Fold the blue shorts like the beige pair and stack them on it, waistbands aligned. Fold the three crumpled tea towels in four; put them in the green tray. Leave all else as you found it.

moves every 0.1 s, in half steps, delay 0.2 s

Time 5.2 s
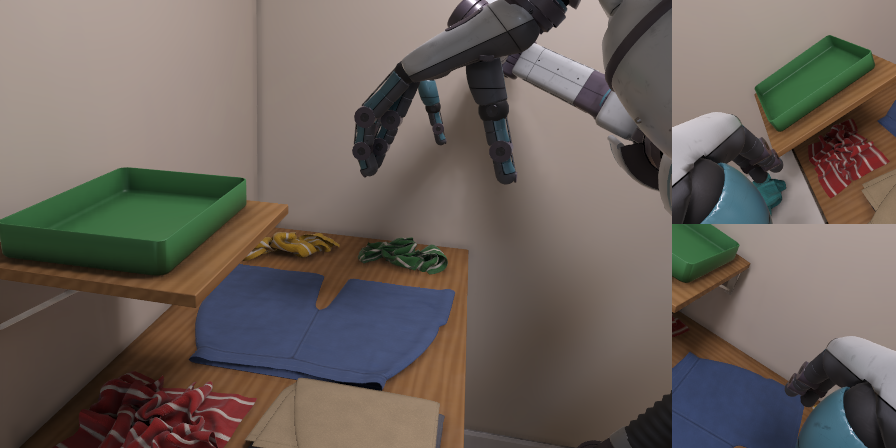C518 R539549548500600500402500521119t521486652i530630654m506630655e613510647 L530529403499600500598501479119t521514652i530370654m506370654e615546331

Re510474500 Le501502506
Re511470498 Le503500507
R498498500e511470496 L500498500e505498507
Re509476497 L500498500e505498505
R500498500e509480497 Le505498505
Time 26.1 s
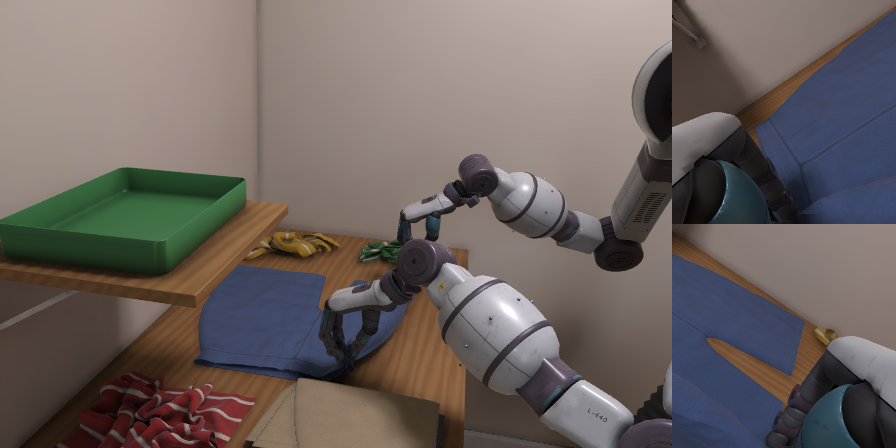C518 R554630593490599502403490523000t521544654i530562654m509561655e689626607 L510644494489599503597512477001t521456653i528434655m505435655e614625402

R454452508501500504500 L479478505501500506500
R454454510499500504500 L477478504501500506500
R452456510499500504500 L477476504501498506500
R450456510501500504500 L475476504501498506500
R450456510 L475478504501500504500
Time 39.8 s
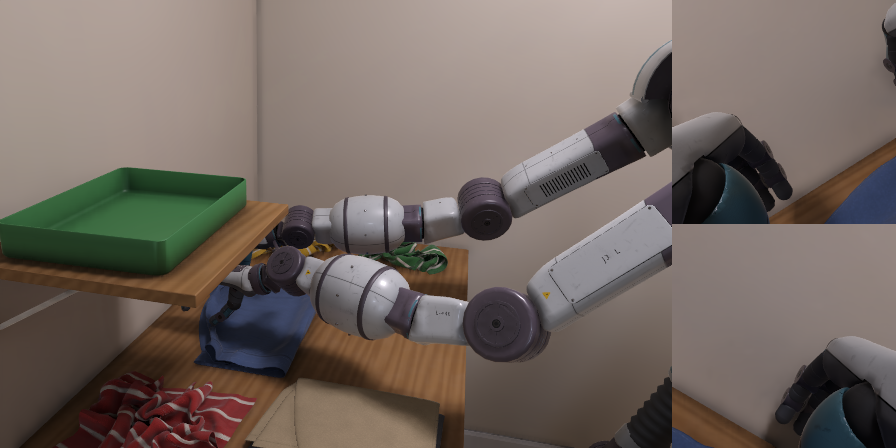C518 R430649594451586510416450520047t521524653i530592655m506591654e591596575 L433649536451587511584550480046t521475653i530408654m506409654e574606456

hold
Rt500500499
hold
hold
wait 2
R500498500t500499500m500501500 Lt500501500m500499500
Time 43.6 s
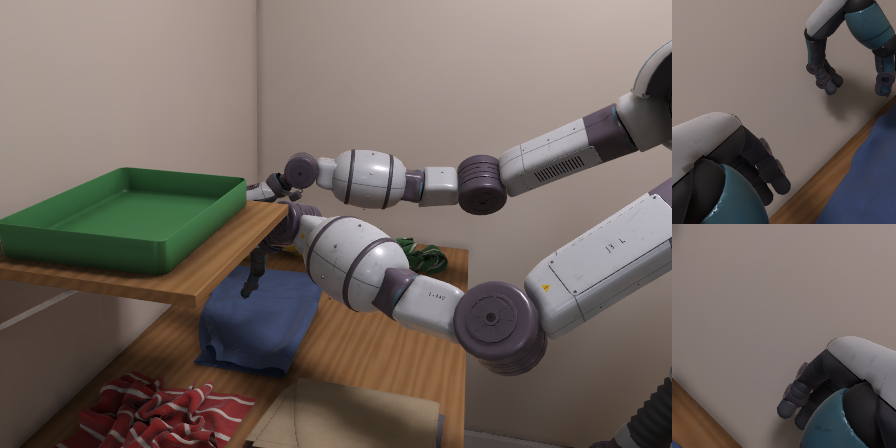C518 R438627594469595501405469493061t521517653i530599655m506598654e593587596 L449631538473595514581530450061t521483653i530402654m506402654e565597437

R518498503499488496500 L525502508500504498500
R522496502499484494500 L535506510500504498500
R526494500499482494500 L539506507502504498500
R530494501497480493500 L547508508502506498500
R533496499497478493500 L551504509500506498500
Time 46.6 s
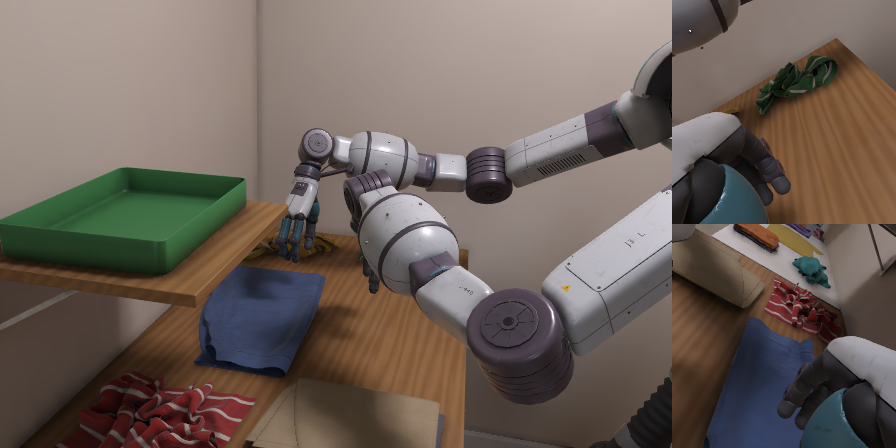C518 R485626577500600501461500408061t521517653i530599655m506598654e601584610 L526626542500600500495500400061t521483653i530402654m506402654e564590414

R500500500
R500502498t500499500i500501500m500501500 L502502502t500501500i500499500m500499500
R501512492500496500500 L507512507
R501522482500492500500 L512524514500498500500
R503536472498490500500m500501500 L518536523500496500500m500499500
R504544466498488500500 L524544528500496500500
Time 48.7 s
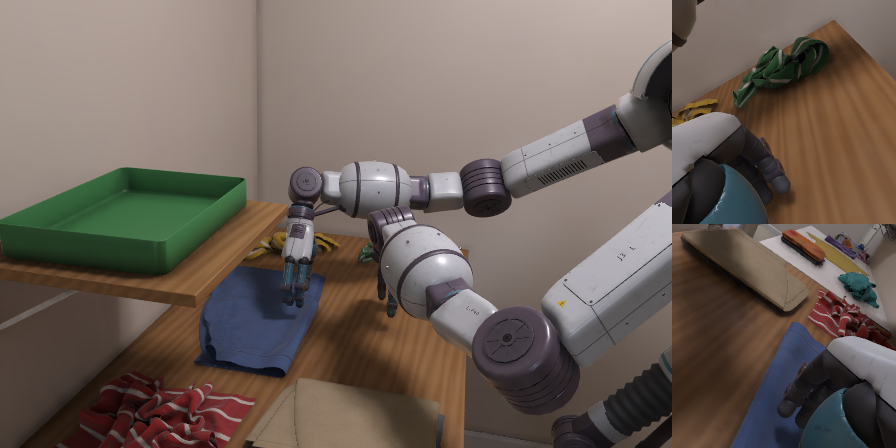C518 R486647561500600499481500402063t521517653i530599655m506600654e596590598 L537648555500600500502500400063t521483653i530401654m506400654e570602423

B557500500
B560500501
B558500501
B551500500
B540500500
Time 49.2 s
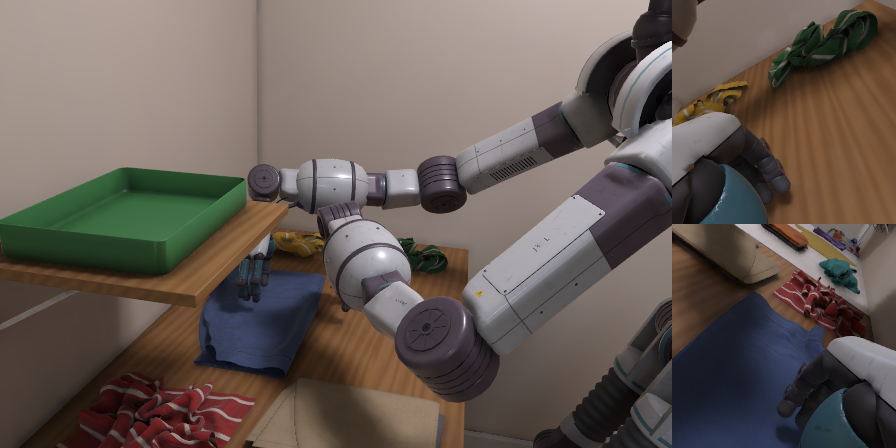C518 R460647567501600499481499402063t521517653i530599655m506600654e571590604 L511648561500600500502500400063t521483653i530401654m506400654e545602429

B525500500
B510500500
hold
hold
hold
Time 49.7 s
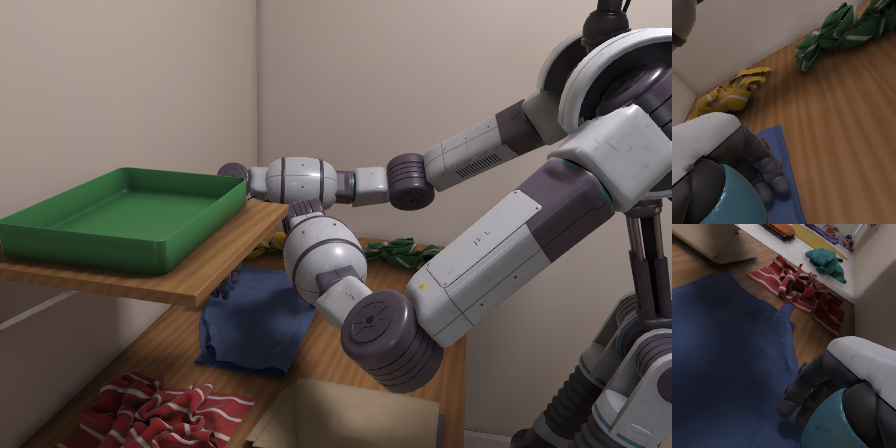C518 R442648571501600499481499402063t521517653i530599655m506600654e553590608 L493649565501600500502500400063t521483653i530401654m506400654e527602433

hold
hold
hold
hold
hold
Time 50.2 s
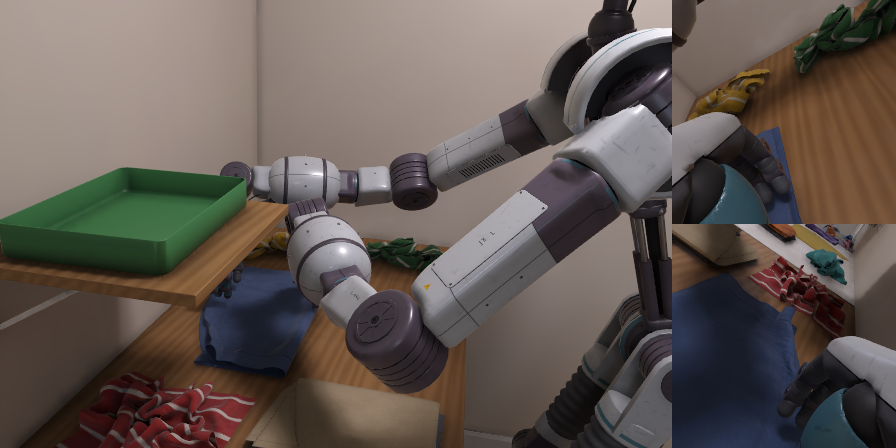C518 R443647571501600499481500402063t521517653i530599655m506600654e554590608 L494648565500600500502500400063t521483653i530401654m506400654e528602433

hold
hold
R496504501 L496502499
R489506502 L491506494
R483510505 L485510491502502500500
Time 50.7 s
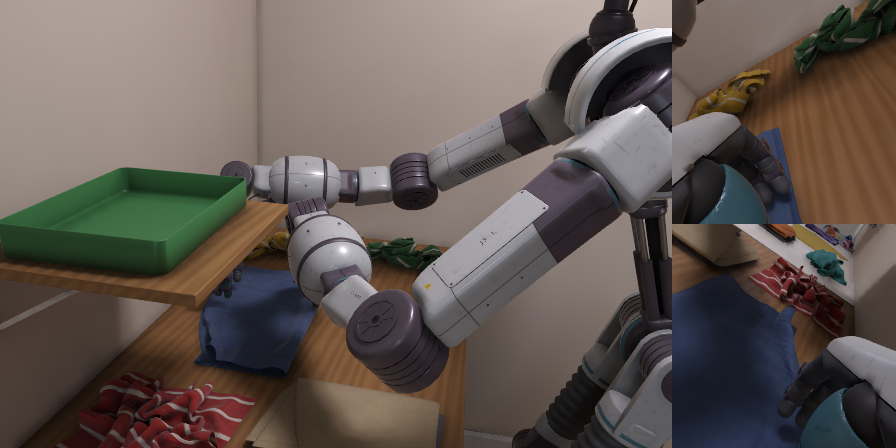C518 R443647571500600499481500402063t521517653i530599655m506600654e553590608 L494648565500600500502500400063t521483653i530401654m506400654e528602433

R479514507500502502500 L482516489502504500500
R479518507498502502500 L480518488502504500500
R485522504 L483520491502504500500
R489524502500502500500 L489522492
R494526501500502502500 L495526495
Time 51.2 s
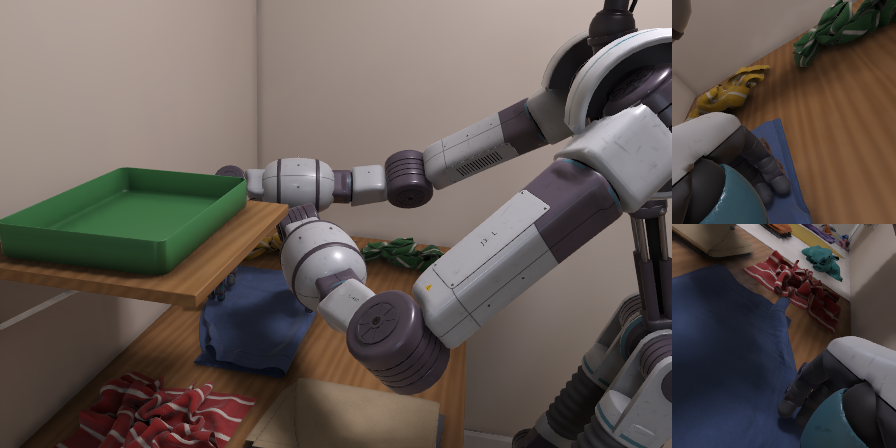C518 R438651572500600498480498402063t521517653i530599655m506600654e550587604 L490652563500600501499501400063t521483653i530401654m506400654e528601432

R496526501 L497526495
R500526500 L496524497
R500522500500500500500 L498522498
R500518502 L498518498
R497514504t501500501 L496514497502500498500t500501501
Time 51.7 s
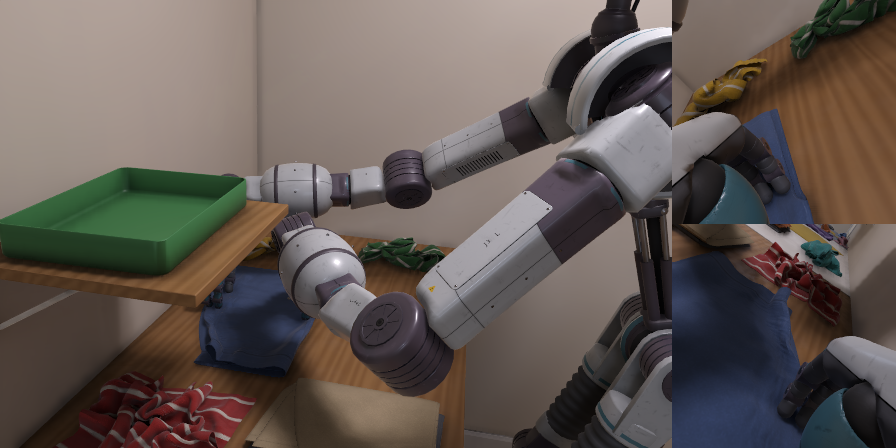C518 R437655572499600498479498402063t521516653i530599655m506600654e548587601 L488656562499600501498501400063t522483653i530401654m506400654e529602432

L496510499t500502501
R500510502m500500501 Lt500502501i500499501
Ri500501500 L498510500
R499508504 L498508498t500503501
hold
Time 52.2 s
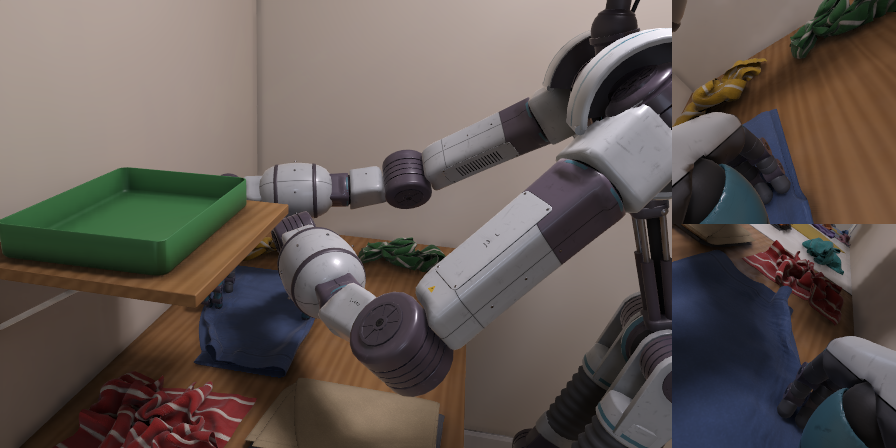C518 R437655572499600499479499402063t521516653i530599655m506600654e547587601 L489656562500600501498501400063t521483653i530400655m506400654e528602432

Rm500501500 Li500501500m499501501
Lt500504500
hold
Rt500503500i500497500m500496500 Lt500498500i500503500m500503500
Rt500505500i500495500m500495500 L496508497t500496500i500505500m501506500
R500508502i500495500m500495500 Li500505500
Ri500495500m500494500 L498508500t500496499i500506499m500506499
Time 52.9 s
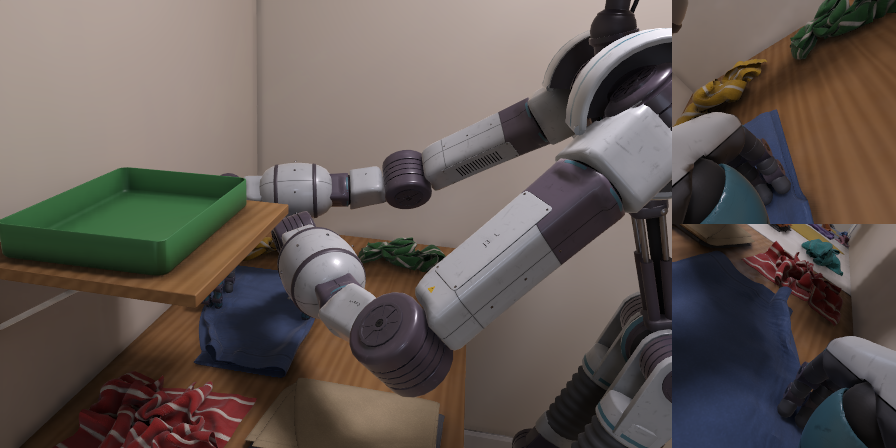C518 R437655572499600499479498402063t521517653i530600655m506600655e548587601 L489655562500600501498501400062t521483654i530401655m505400655e529602432

R500508500i500495500m500494500 Lt500496499i500507499m500506499
Rt500505500i500495500m500494500 Lt500495500i500506500m500506500
Ri500495500m500494500 Lm500505500
Rt500505500i500495500m500494500 L500508500t500495500i500505500m500505500
Rt500506500i500494500m500494500 Lt500495500i500506500m500506500
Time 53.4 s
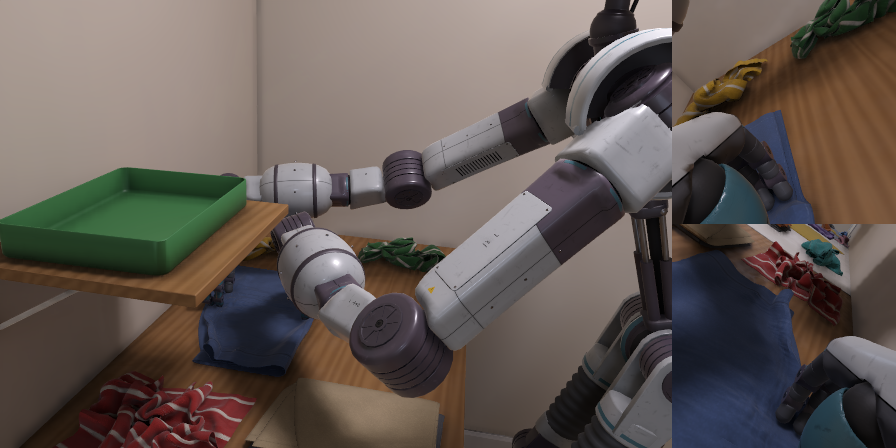C518 R437655572499600498479498402053t522519653i530592655m506591655e548587601 L488655561500600501498501400050t521480653i530410654m506409654e529602432

Ri500494500m500494500 Lt500494500i500506500m500505500
Rt500506500i500494500m500494500 Lt500494500i500506500m500505500
Rt500507499i500494499m500493499 Lt500493500i500506500m500506500
Rt500507499i500494499m500493499 Lt500493500i500507500m500506500
R500510500t500507500i500494500m500494500 Lt501497500i500507500m500506500
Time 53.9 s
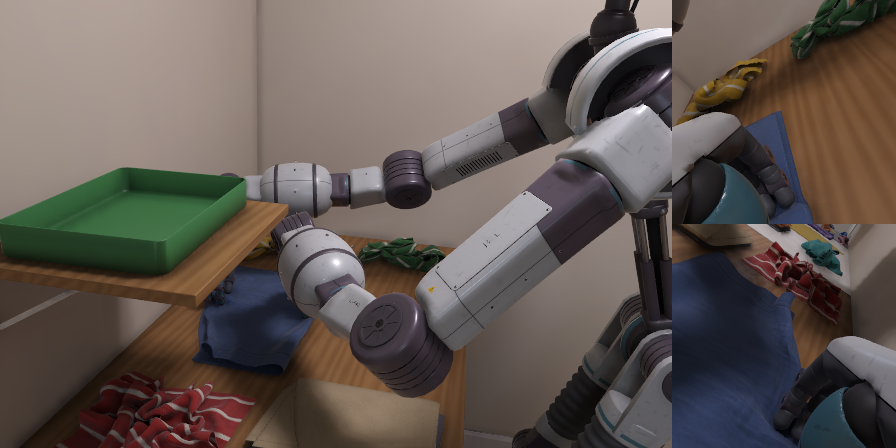C518 R437655572499600498479498402042t522522654i530585655m506583655e548587601 L488655561500600501498501400040t521476654i530417655m506416655e529602432

Rt500506500m500494500 Li500507499m500506499
Rt499501500i500496500m500494500 Li500508499m500506499
Ri500494500m500493500 Li500507499m500506499
Ri500494500m500493500 Li500506500m500505500
Ri500494500m500493499 Li500506500m500505500
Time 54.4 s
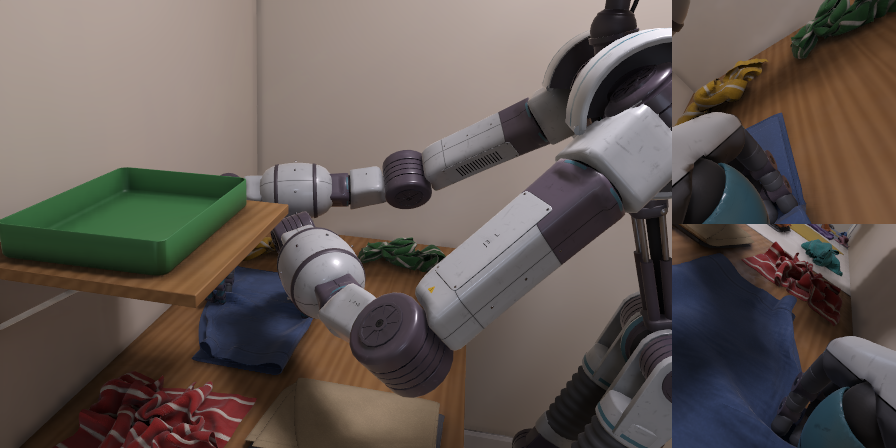C518 R437655572499600498479498402030t522526654i530578655m506576655e548587601 L488655561500600501498501400030t521474654i530425655m506423655e529602432

R500508502i500494500m500493499 Li500506500m500505500
Ri500494500m500493499 Li500507500m500505500
Ri500493500m500494500 Li500507499m500506500
R500510502i500493499m500495499 Lm500506500
Rt500506500i500496499m500498499 Lm500506499
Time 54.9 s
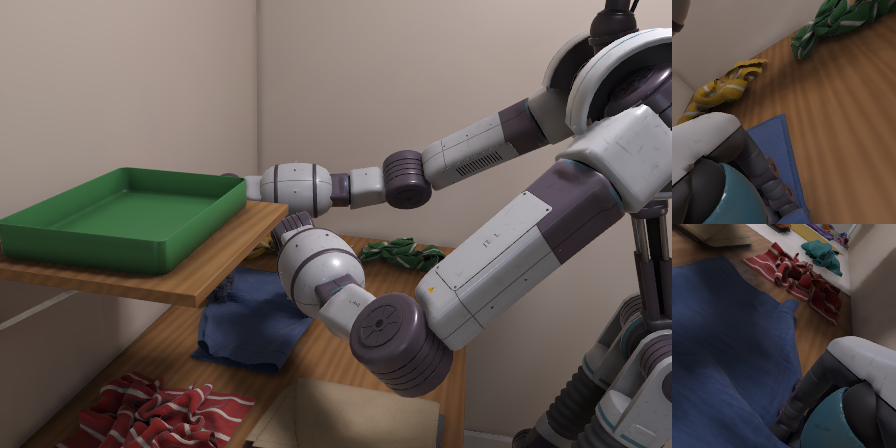C518 R437655572499600498479498402022t522525653i530569655m506566655e548587601 L488655561500600501498501400022t521474654i530434655m506431655e529602432

Rt501519497i500491496m501495497 Lt501488498i500505498m500503498
R500508502t502531492i499484492m501491495 Lt502474495i499513495m501506497
Rt503538488i499479490m501488494 Lt503463490i499519491m501509495
Lt504463488i499521490m501510495
R500510502i499481491m501490495 Lt505466488m501510495
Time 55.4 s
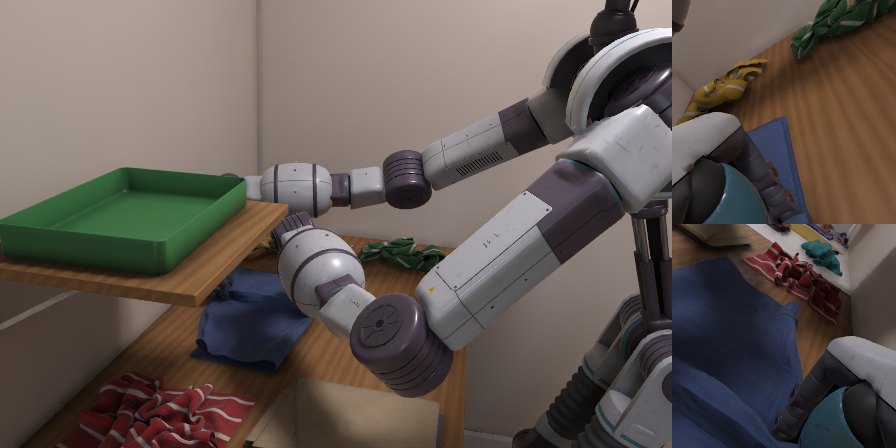C518 R437655572499600498479498402007t522533653i530560653m506561654e548587601 L488655561500600502498502400010t521469653i529441654m506437654e529602432

Rt503534489i500479491 Lt505466488m501511495
Rt503534488 Lt505466488m501511495
R500510502t503535488 Lt505465488m501512495
Rt503536487 L500510500
R499510504 Lt506465487
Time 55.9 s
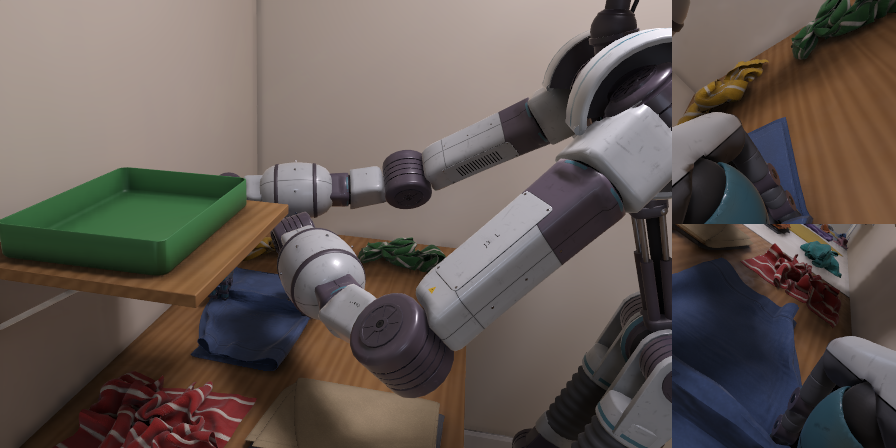C518 R437655572499600498479498402004t522535653i529558653m507559654e548587601 L488655561500600502498502400004t519464653i529441654m506439654e529602431

Lt506464487
hold
hold
R499508504
hold
R499510504
L502508498
hold
L502510500
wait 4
R500508502
hold
R499510504
hold
hold
hold
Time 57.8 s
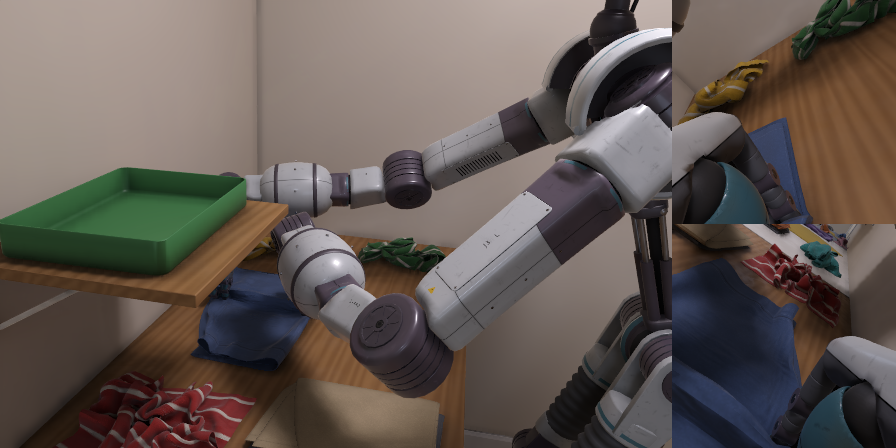C518 R437654572499600498479498402003t522535653i529558653m507560654e548587601 L488655561499600502498502400003t520463653i529441654m506440654e529602431

hold
R504504503 L506506499
R510500502 L512500500
R518492501500500502500 L520492501500500500500
R523482498501500504500 L526484502500500502500
R529472499501500504500 L532474501499502504500
R533466495499500504500 L536468502499500504500
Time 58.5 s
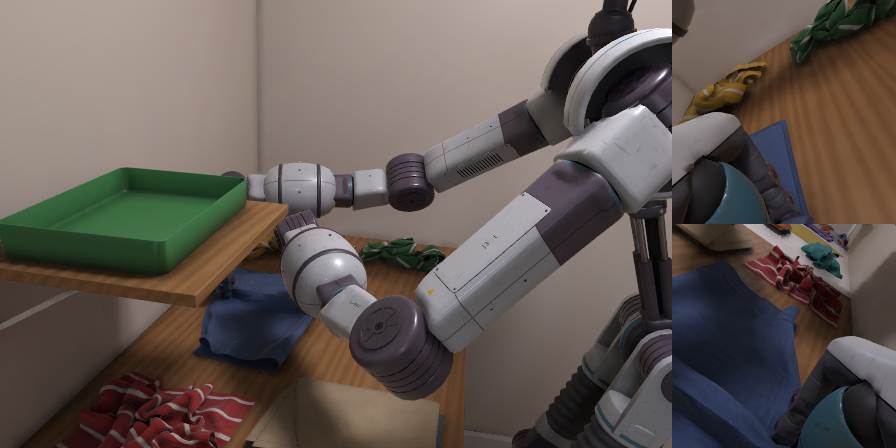C518 R440653572499600498479498402003t522535653i529558653m507559654e551589604 L490654562499600502498502400003t520463653i529441654m506440654e529603431

R537464496501500504500 L538462500499500504500
R539460494501500504500 L541458499
R537454494501500504500 L539454498500500502500
R537454494501500504500 L539452496500500502500
R538452492501498504500 L539452496497500504500
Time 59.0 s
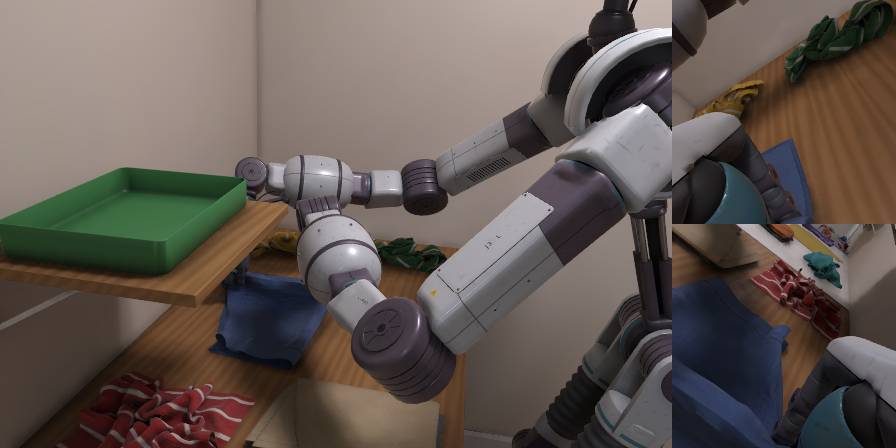C518 R448643571494600500479499402003t522535653i529558653m507559654e561595613 L499644562495600502498502400003t520463653i529441654m506440654e529602428

R537450494501498504500 L537450494
R534448493 L535450496498500502500
R532448493501500504500 L531448495500500502500
R528448492501500504500 L529446495500500502500
R526446492501500504500 L528446492498500502500
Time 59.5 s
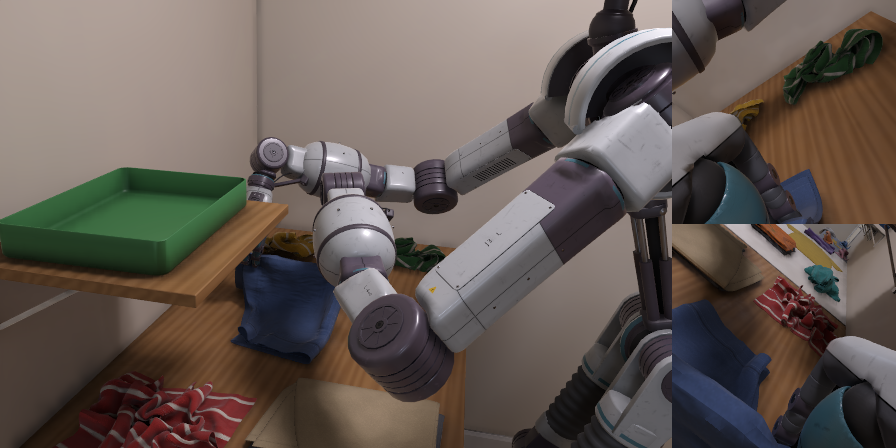C518 R458629569489599501479499402003t522535653i529558653m507560654e569596621 L509630561492600501498501400002t520463653i529441654m506440654e528600426

R522444491501500504500 L523446494497500504500
R519444493501500504500 L521446493
R517444495501500504500 L519444495500500502500
R517442493 L517442495500502502500
R515440492501500504500 L517442495500500502500
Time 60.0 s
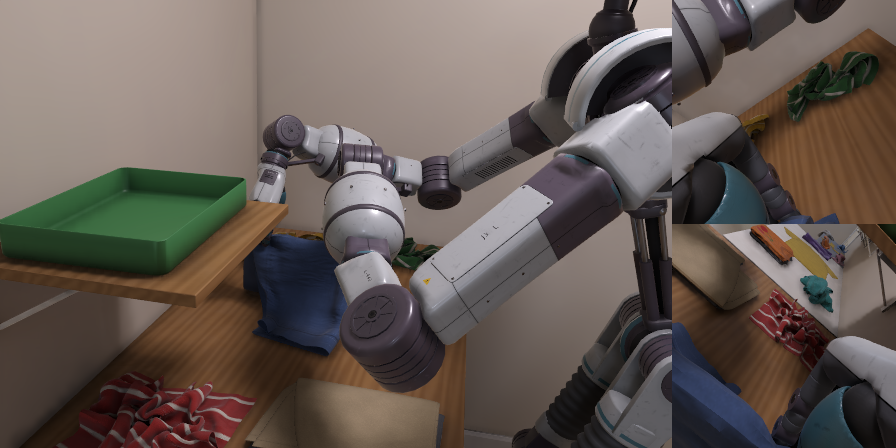C518 R463616567485599503479500402003t522535653i529558653m507560654e573595626 L514617559489599500498500400002t520463653i529441654m506440654e525596426

R515438492501500506500 L517440493500500502500
R515438494 L515440492498500502500
R513438494501500504500 L513438494497500504500
R511436494501502504500 L513438496499500504500
R511438496501502504500 L511440496
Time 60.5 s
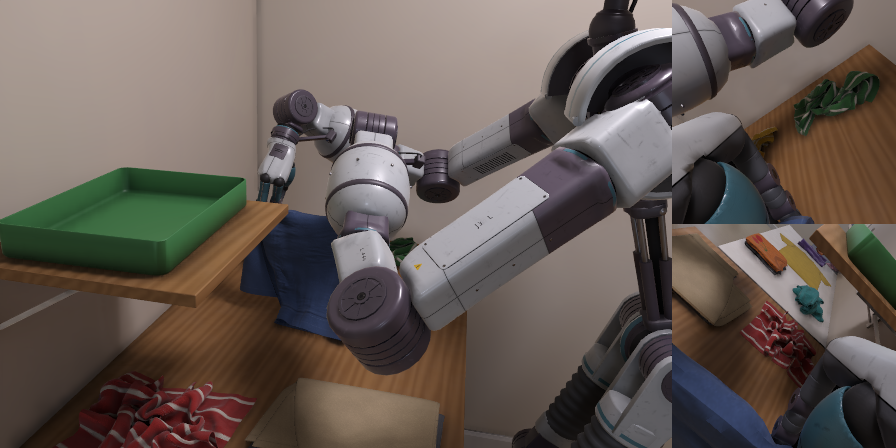C518 R468601565481598504478500402003t522535653i529558653m507560654e573591629 L519601558487599500498500400002t520463653i529441654m506440654e520591428

R509440495499500504500 L509444495500500502500
R507446497499500504500 L507448497
R504456499501500504500 L506456499
R502462498 L504462499500500502500
R500470498500500502500 L502472498
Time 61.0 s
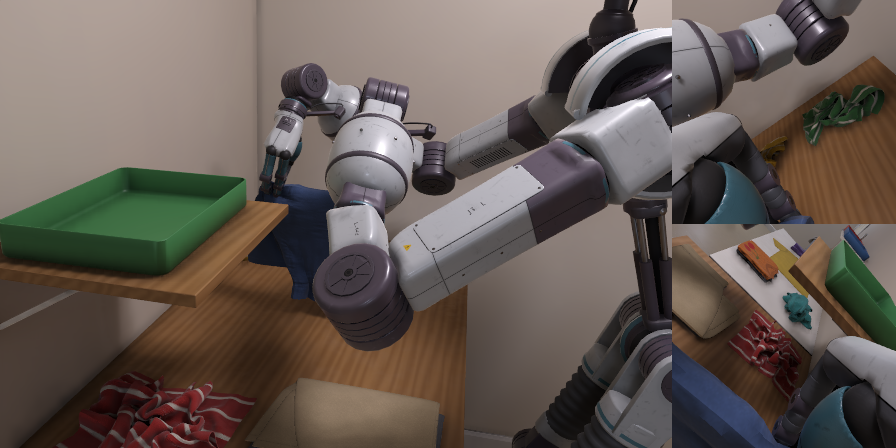C518 R470585564477597505477500403003t522535653i529558653m507560654e570587632 L521586557484599500498500400002t520463653i529441654m506440654e515584432

R500480500500500502500 L502480498
R500490500
hold
L500500500
hold
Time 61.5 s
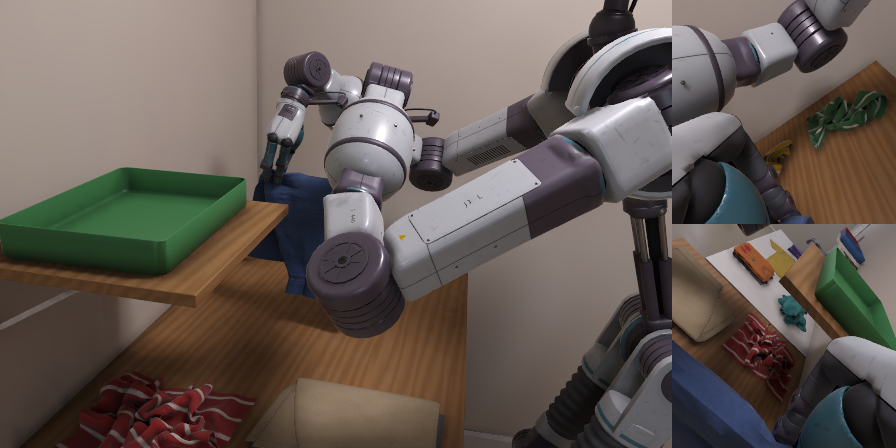C518 R471578564475597505477500403003t522535653i529558653m507560654e568584632 L522579557483599501498500400002t520463653i529441654m506440654e512580434

hold
hold
hold
hold
hold
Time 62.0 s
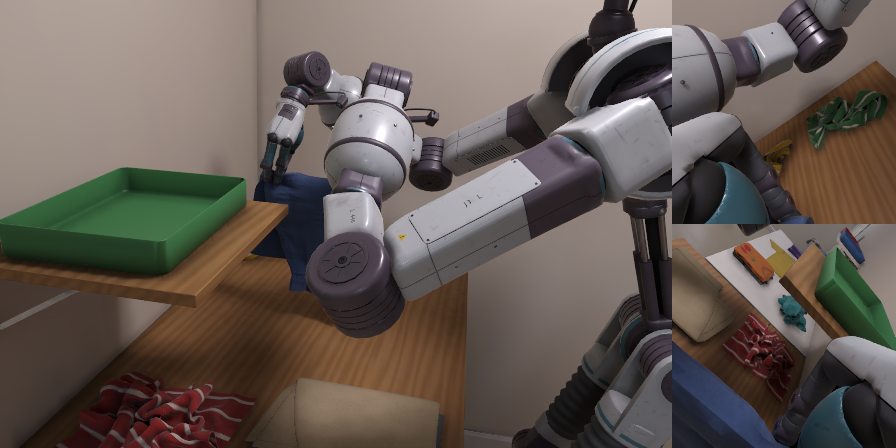C518 R470578564475597505477500403003t522535653i529558653m507560654e568584632 L521579557483599500498500400002t520463653i529441654m506440654e512580434

hold
hold
hold
hold
hold
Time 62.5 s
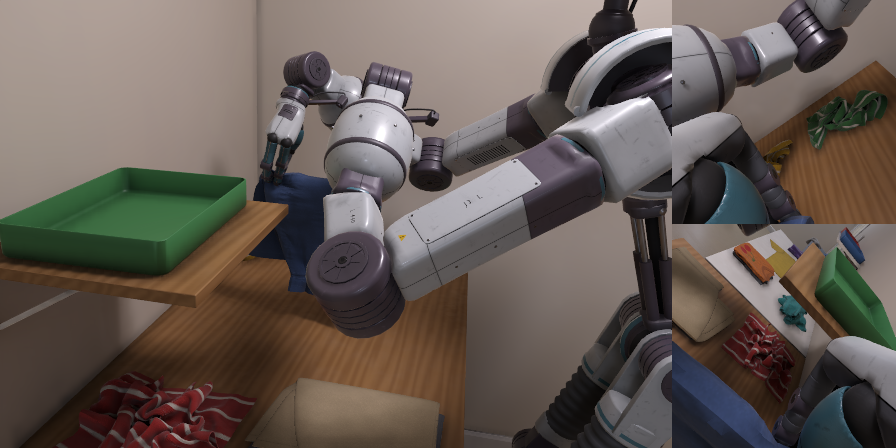C518 R470578564475597505477500403003t522535653i529558653m507560654e568584632 L521579557483599500498500400002t520463653i529441654m506440654e512580434

hold
hold
hold
hold
hold
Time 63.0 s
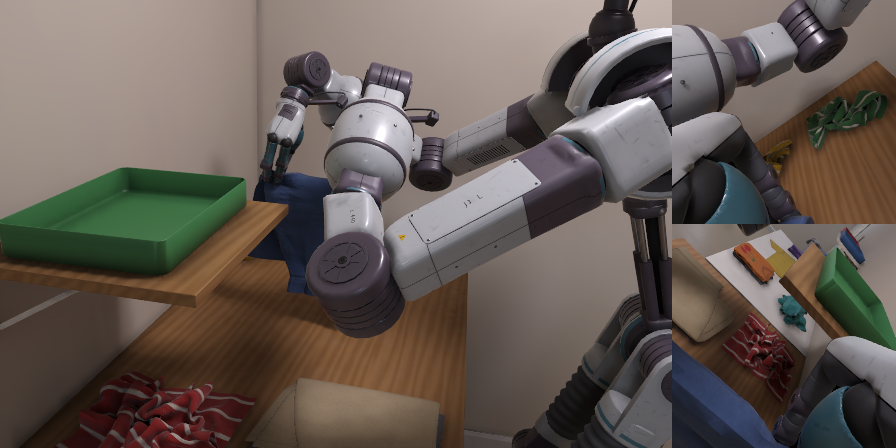C518 R470578564475597505477500403003t522535653i529558653m507560654e568584632 L521579557483599500498500400002t520463653i529441654m506440654e512580434

hold
hold
hold
hold
hold
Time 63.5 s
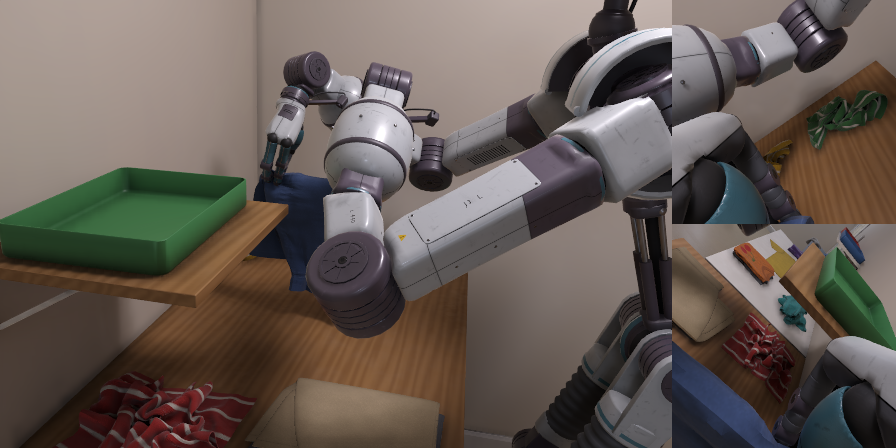C518 R470578564475597505477500403003t522535653i529558653m507560654e568584632 L521579557483599500498500400002t520463653i529441654m506440654e512580434

hold
hold
hold
hold
hold
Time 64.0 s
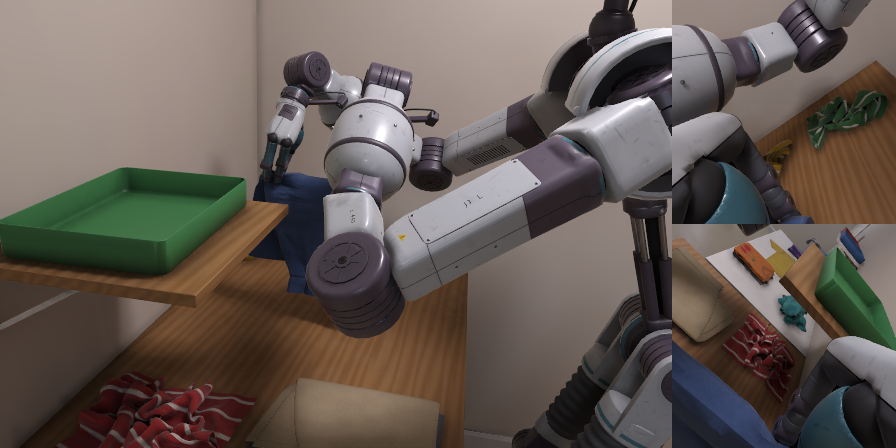C518 R470578564475597505477500403003t522535653i529558653m507560654e568584632 L521579557483599500498500400002t520463653i529441654m506440654e512580434

hold
hold
hold
hold
hold
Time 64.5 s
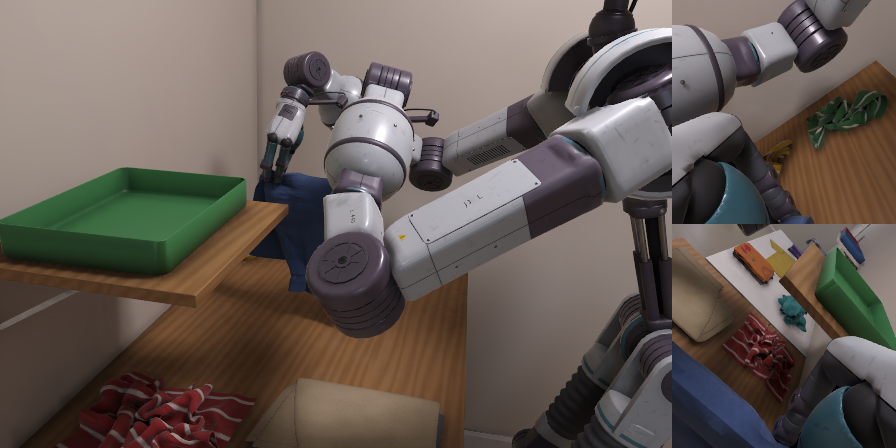C518 R470578564475597505477500403003t522535653i529558653m507560654e568584632 L521579557483599500498500400002t520463653i529441654m506440654e512580434

hold
hold
hold
hold
hold
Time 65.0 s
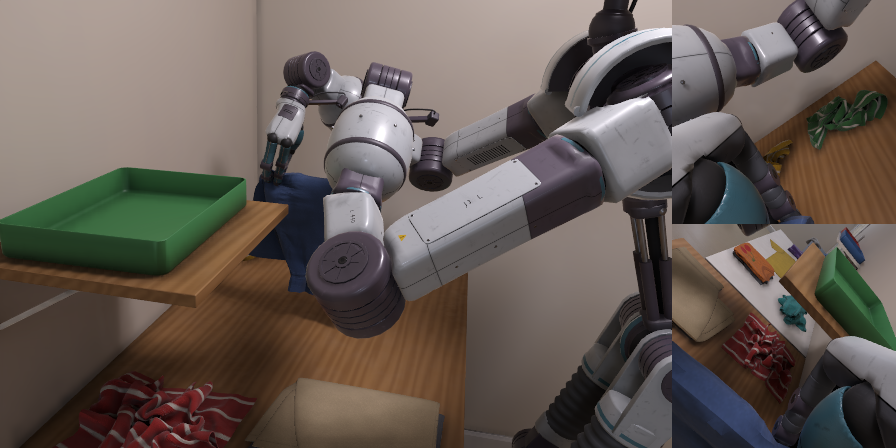C518 R470578564475597505477500403003t522535653i529558653m507560654e568584632 L521579557483599500498500400002t520463653i529441654m506440654e512580434

hold
hold
hold
hold
hold
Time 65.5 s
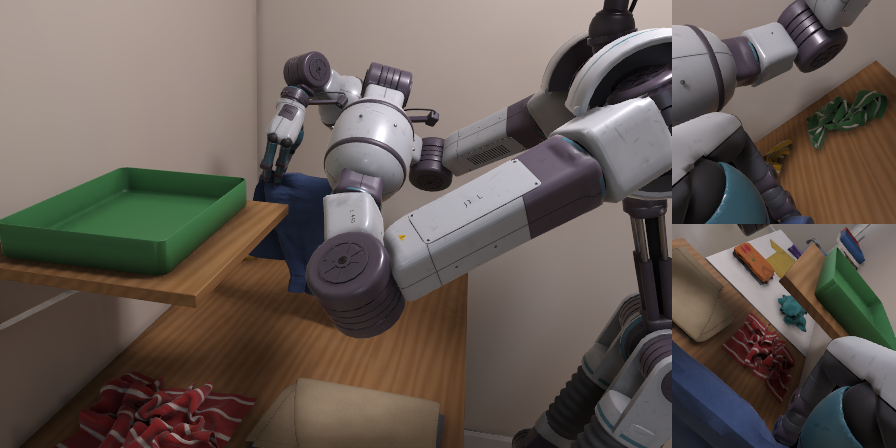C518 R470578564475597505477500403003t522535653i529558653m507560654e568584632 L521579557483599500498500400002t520463653i529441654m506440654e512580434

hold
hold
hold
hold
hold
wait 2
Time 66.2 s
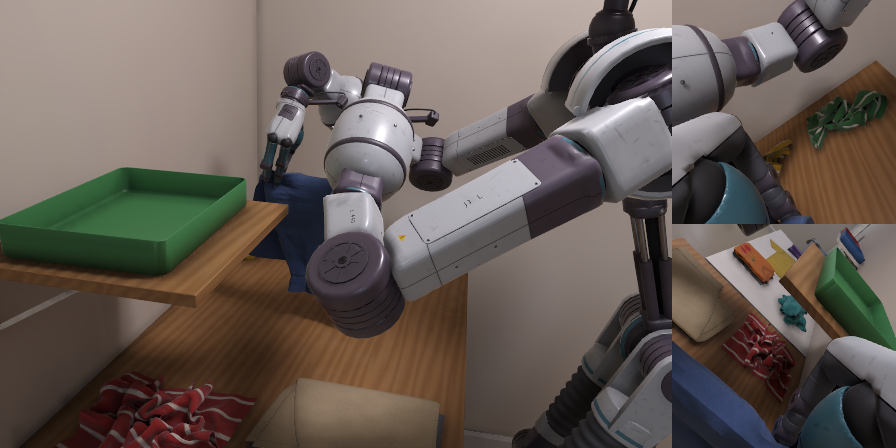C518 R470578564475597505477500403003t522535653i529558653m507560654e568584632 L521579557483599500498500400002t520463653i529441654m506440654e512580434

hold
B497500500
B487500500
B472500500
B458500500
B447500500
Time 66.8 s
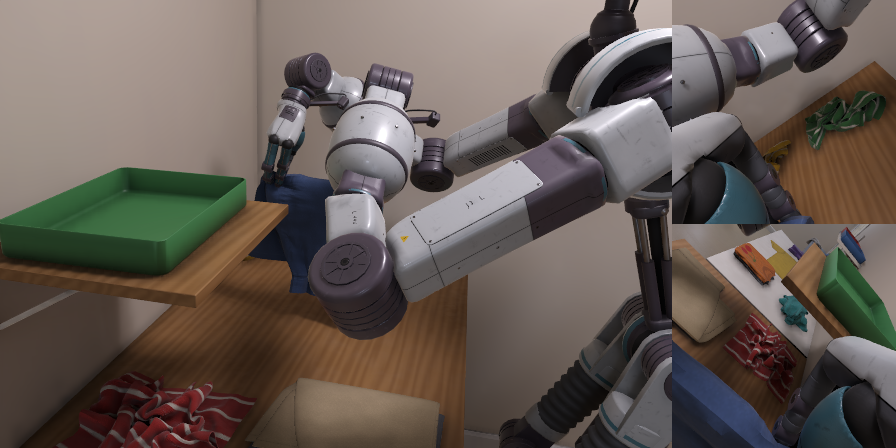C518 R472579563476597505477500403003t522535653i529558653m507560654e570584632 L523580556484599500498500400002t520463653i529441654m506440654e514580433

B441500499
B441500499
B446500500
B455500500
B468500500
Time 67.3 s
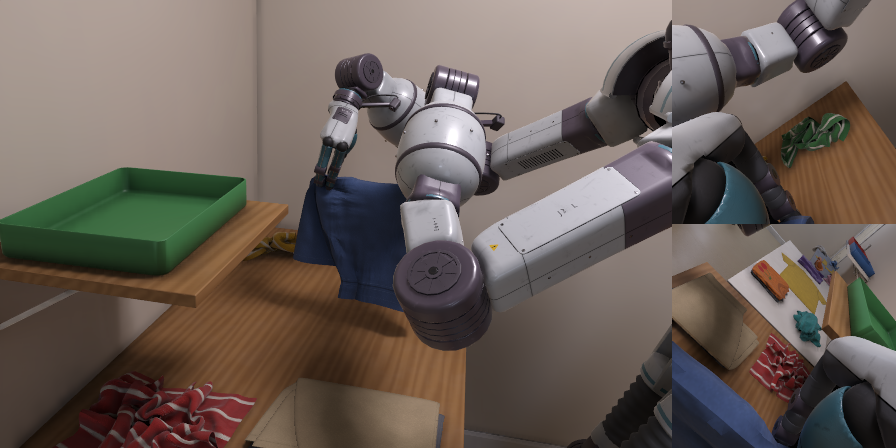C518 R503578557475597505477500403003t522535653i529558653m507560654e597584626 L554579550483599501497500400002t520463653i529441654m506440654e540581428

B484500500
hold
hold
hold
hold
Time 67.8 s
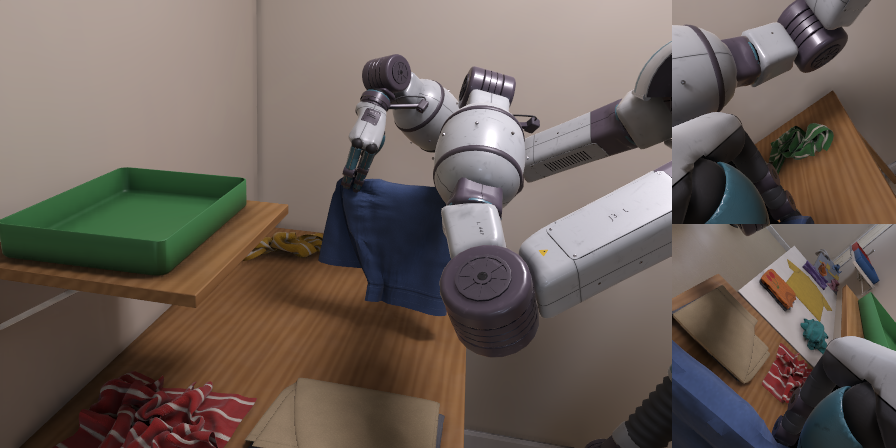C518 R514578554475597505477500403003t522535653i529558653m507560654e611584623 L565579547483599501497500400002t520463653i529441654m506440654e555580424

hold
hold
hold
hold
hold
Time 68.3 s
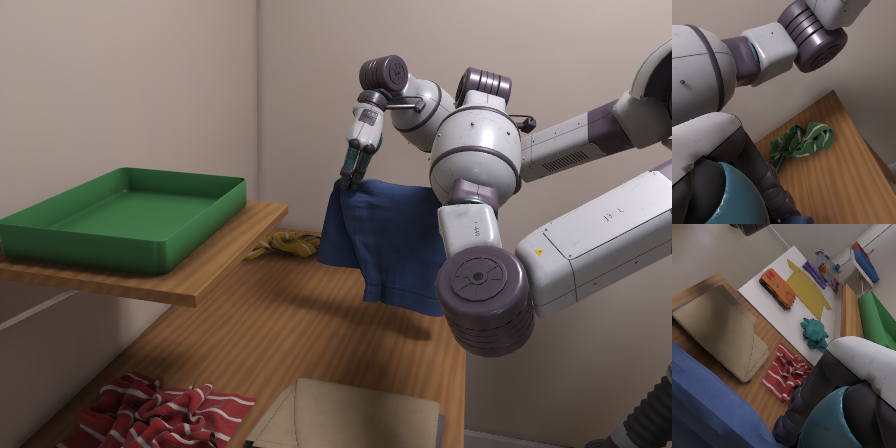C518 R513578554475597505477500403003t522535653i529558653m507560654e610584623 L564579547483599501497500400002t520463653i529441654m506440654e554580424

hold
R502498498
L502500500
hold
L500500500
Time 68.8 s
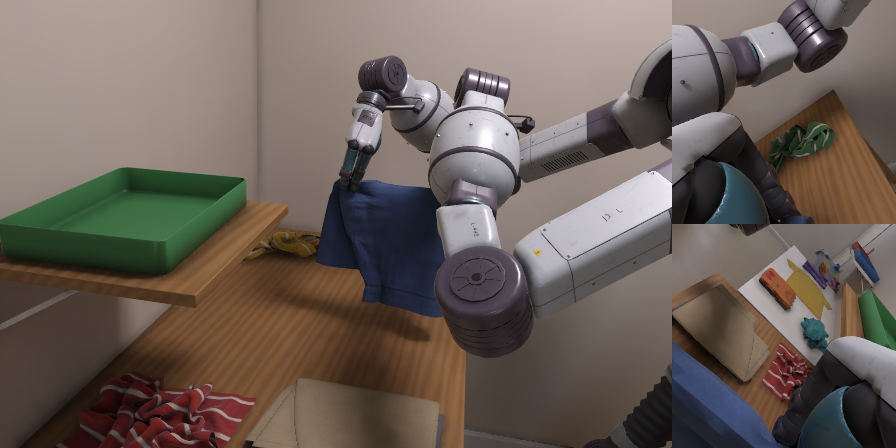C518 R513578554475597505477500403003t522535653i529558653m507560654e611584623 L564579547483599501497500400002t520463653i529441654m506440654e554580424

hold
hold
hold
hold
hold
